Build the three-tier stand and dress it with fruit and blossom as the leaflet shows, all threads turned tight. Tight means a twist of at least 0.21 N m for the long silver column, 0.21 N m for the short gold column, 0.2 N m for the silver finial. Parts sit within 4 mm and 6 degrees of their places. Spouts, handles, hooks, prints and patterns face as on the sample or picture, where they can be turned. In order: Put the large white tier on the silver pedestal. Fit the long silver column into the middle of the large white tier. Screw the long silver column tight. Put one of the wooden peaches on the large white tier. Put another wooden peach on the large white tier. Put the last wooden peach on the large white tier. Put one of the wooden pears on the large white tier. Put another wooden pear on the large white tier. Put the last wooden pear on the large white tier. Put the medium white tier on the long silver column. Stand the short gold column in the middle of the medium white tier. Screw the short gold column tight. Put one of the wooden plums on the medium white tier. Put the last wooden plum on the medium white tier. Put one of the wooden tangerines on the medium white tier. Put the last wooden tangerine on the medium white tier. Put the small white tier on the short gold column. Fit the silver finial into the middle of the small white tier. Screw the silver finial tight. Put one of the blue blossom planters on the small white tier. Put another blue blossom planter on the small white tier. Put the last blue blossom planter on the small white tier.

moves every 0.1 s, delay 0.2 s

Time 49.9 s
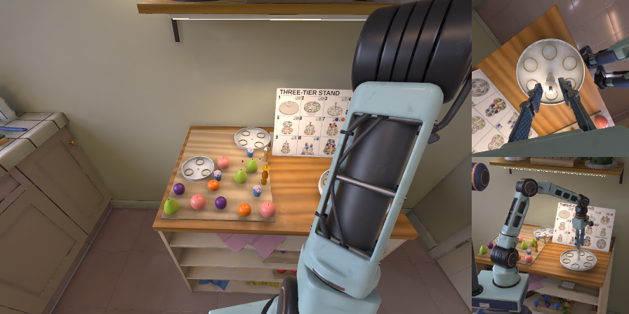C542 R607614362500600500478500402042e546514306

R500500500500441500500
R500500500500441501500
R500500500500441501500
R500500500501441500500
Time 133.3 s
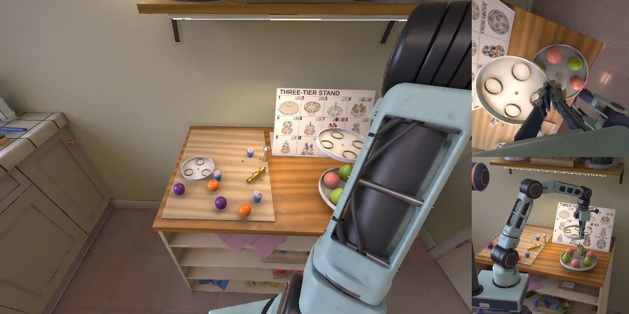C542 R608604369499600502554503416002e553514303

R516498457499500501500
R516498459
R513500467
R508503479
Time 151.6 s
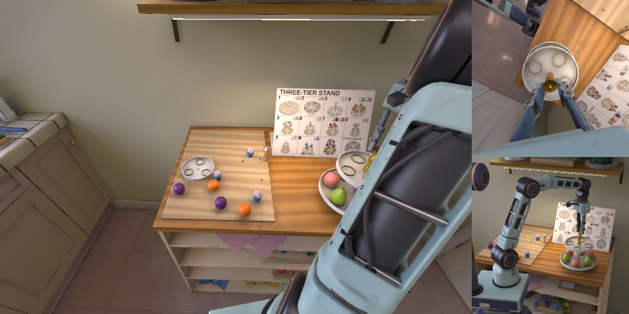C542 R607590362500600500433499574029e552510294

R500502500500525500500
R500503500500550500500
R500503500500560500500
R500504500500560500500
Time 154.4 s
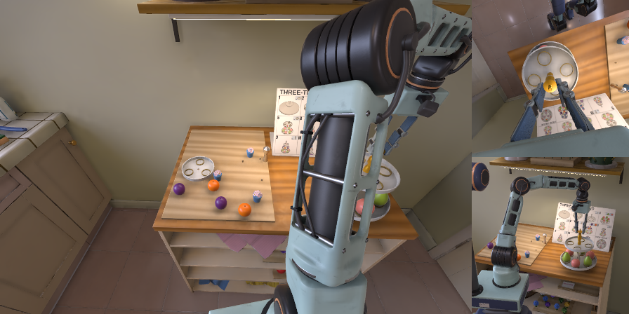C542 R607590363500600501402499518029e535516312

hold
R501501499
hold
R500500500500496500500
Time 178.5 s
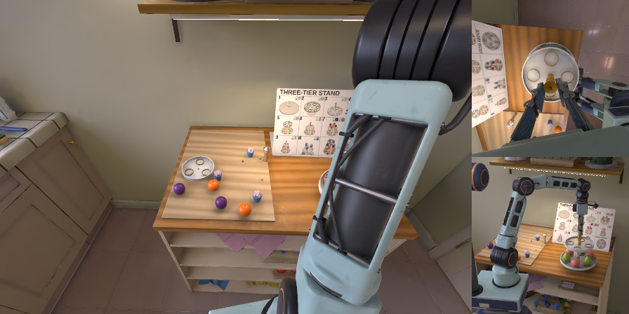C542 R607591362500600501526501404029e544511302

hold
hold
R501508500499504500500
R501508500499506500500
R501508500499507500500
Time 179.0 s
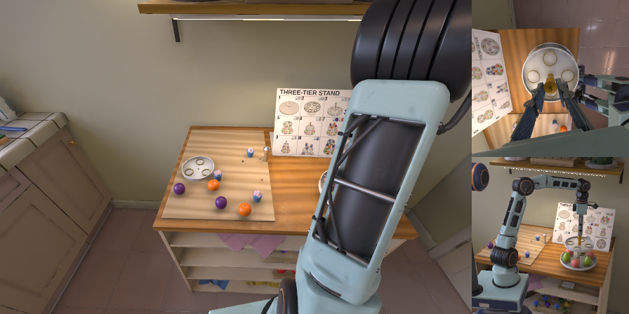C542 R607591362500600501521501402029e543511303

R501508500499508500500
hold
R501508500499504500500
hold
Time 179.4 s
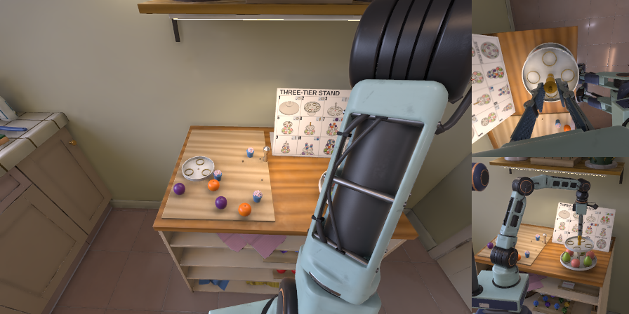C542 R607591362500600501514501401029e543511303

hold
R501500501500501500516
R501500500499502500500
hold
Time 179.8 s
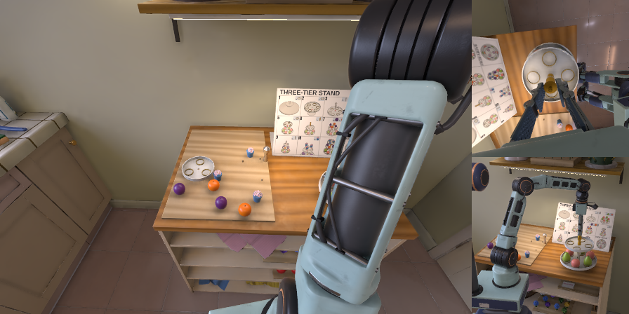C542 R607591362500600501513501401029e543511303

hold
hold
hold
hold
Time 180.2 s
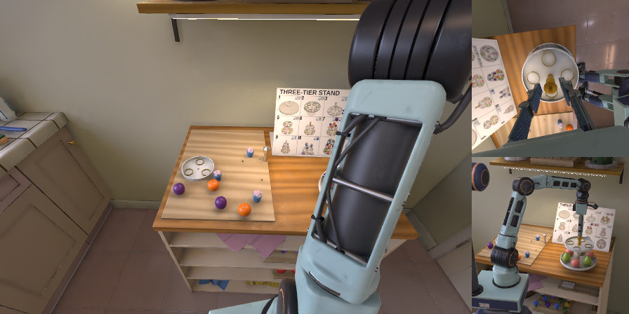C542 R607591362500600500511500401045e543512303

hold
R500496500
R500492500
R500485500
R499481500
R494483500
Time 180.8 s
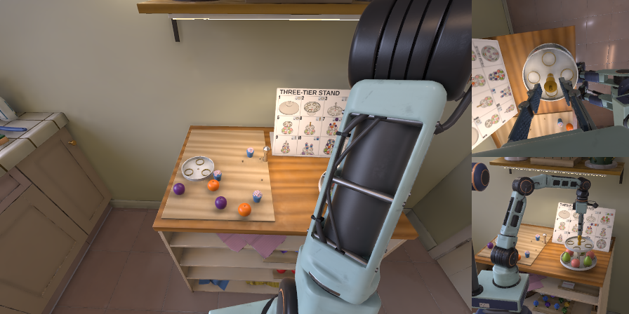C542 R607589362500600500511500401045e543511302

R486490499
R473499498500499501500
R461506498500498501500
R453512497500494500500
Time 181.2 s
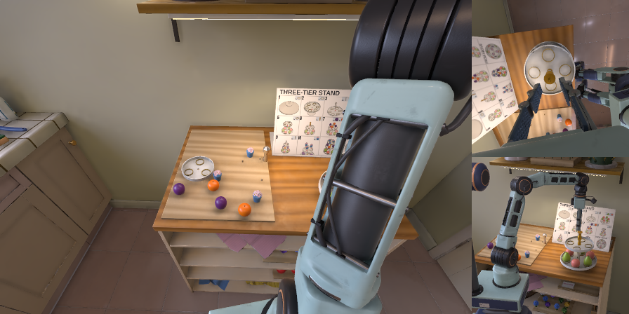C542 R603583362500600500511500401045e541510300

R450515497500491500500
R449517496500488500500
R449518496500485500500
R450518496500484500500
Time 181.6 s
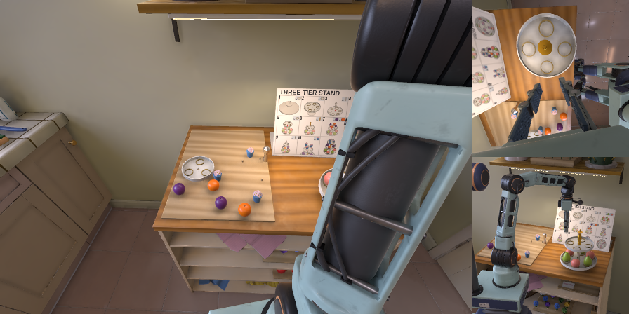C542 R582588361500600501521501402045e535505290

R450518497500484501510
R448518497500484501500
R448519497500484500500
R450518496500484500500
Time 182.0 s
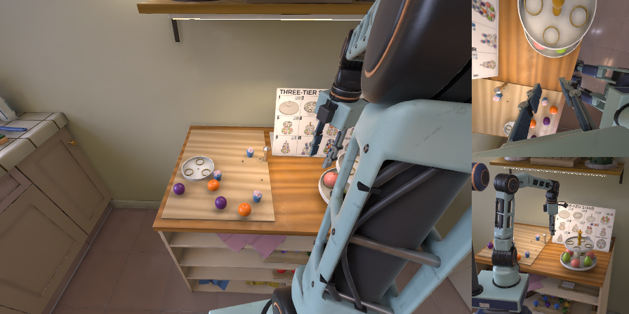C542 R560596359500600501544501410051e531503280

R450519496500484501500
R450519497500484501500
R451519497500484501500
R450520497500483501500
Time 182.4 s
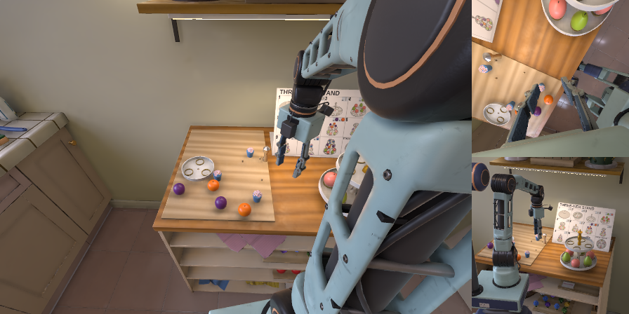C542 R538604358500600501564501423055e529502276

R450520496500484500500
R450520496500484500500
R450521497500485501500
R451522497500488501500
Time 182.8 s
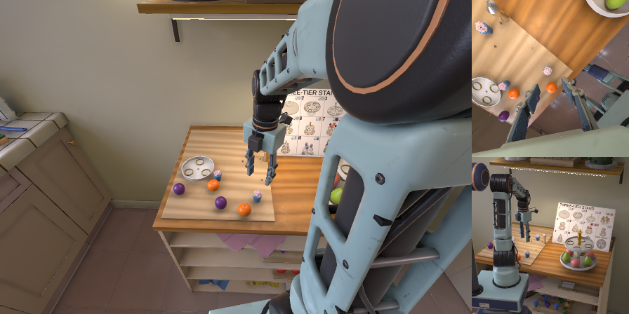C542 R516613356501600501581500441055e526502278

R453522497500491501500
R458523497500494501500
R467523498
R480520499500499501500
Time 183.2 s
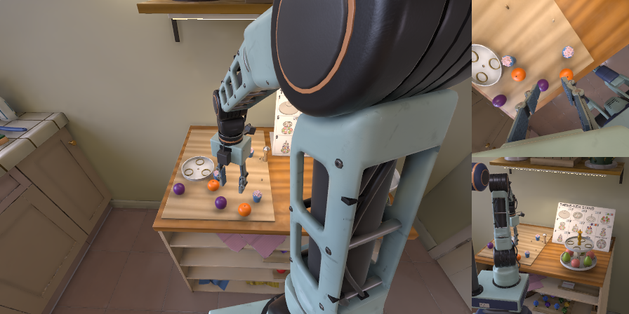C542 R495623355500600500590500456055e520504284

R491514500
R498507500
R500502500
hold
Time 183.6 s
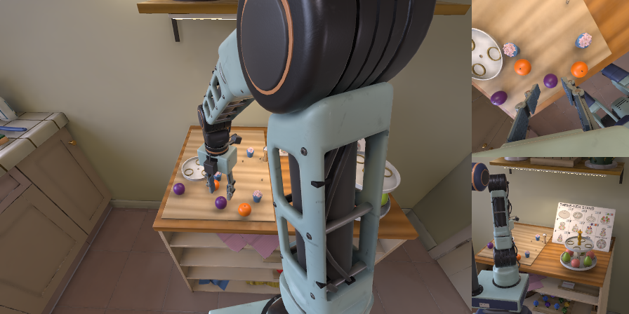C542 R488630354500600500590500457055e515507290

hold
R500504499
R500509498
R499516498
R499521498
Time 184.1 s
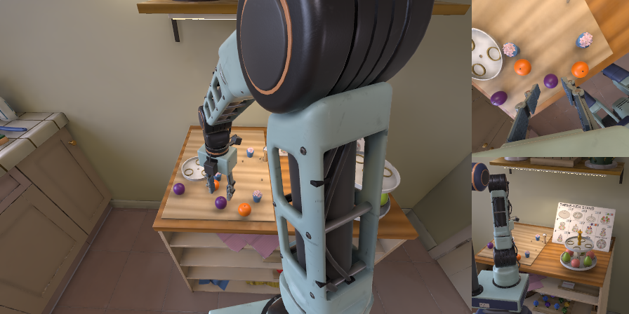C542 R488631354499600500590501457055e514507290

R499522499
R500518500
R500512500
R500506500
